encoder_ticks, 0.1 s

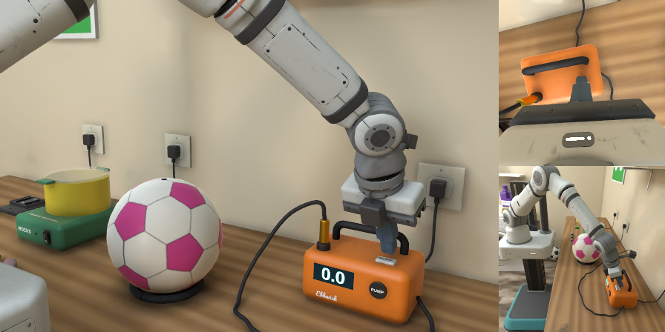R joints -51 48 81 -154 -32 -52, 474 585 117, 5 43 -90, 99 -13 -1, 0. Torso joints 532. Camera 646 -128 399, -51 83 -22, 85 52 1
1473,2597,2965,298,1683,1456,0,532

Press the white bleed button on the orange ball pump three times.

1473,2604,2969,305,1693,1447,0,533
